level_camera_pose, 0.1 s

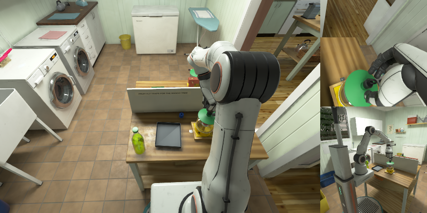R 281 601 522, 0 100 0, 64 0 -77, 44, tips 18 35 176, 34 101 178, 9 100 178, -14 58 85, -31 57 77. Base. Camera 827, 0 74 67, 100 0 0
R570650380500600500564500423044t500500500i500500500m500500500r500500500l500500500 B500500500

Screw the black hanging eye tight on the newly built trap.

R570643380500600500564500423049t503496500i500502500m500503500r500499506l501499506
